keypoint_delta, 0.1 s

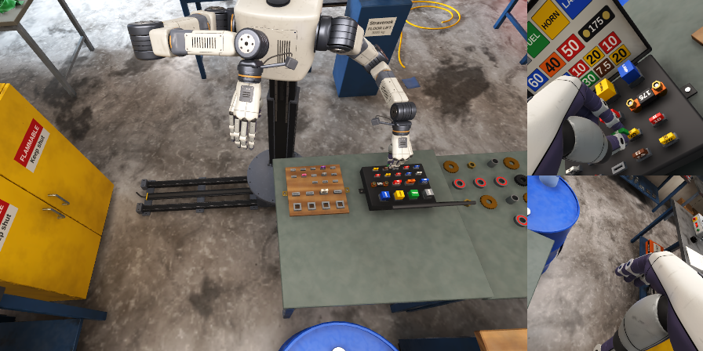R -53 639 525, 0 100 0, -21 0 -98, 96, tips 15 -12 123, 21 106 124, 4 106 125, -13 107 122, -28 104 102. L 484 1025 639, 1 100 -7, -4 7 100, 0, tips 15 -40 124, 16 -55 126, 7 -45 63, -10 -42 56, -22 -42 51. Base. Camera 2019, -3 86 50, 100 4 0

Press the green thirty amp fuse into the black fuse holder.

R500500500 L534510512501500501500500501t502487495i502513496m500500500r500500500l500500500 B500500500
